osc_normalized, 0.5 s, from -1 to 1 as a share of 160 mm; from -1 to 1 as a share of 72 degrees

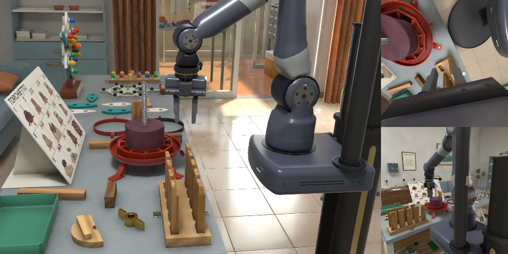R 385 29 203, 0 -1 -100, -98 20 -1, 36. Base. Camera 516 1128 587, -12 -93 -35, -99 12 2

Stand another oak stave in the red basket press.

[-0.032, 0.365, -0.359, -0.001, 0.002, 0.149, 0.34, 0.000, 0.000, 0.000]
